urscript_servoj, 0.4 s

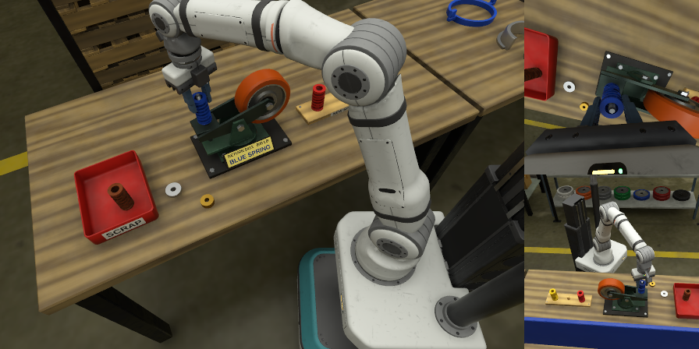R joints 31 19 80 0 82 -169, 519 -274 199, -1 0 -100, -66 -75 1, 38. Torso joints 302. Base. Camera 320 321 741, 6 -57 -82, -100 -3 -6
servoj([0.5342, 0.3253, 1.3917, -0.0072, 1.4282, -2.9479])
rq_move(168)
set_torso([0.302])
set_base([0.000, 0.000, 0.0000])

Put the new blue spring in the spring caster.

servoj([0.5335, 0.3275, 1.4269, -0.0075, 1.3905, -2.9470])
rq_move(189)
set_base([0.000, 0.000, -0.0002])
